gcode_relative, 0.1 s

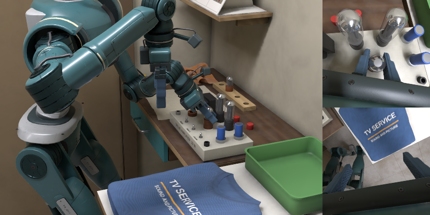R 330 -330 1119, 0 1 -100, 16 -99 -1, 110. L 457 51 881, 65 8 -76, 11 -99 -1, 28. Base. Camera 457 -1409 1567, -10 91 -41, 99 11 -1

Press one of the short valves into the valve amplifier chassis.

T2 G91 G1 X0.0 Y0.0 Z3.0 A0.0 B0.0 C0.0 S0.5
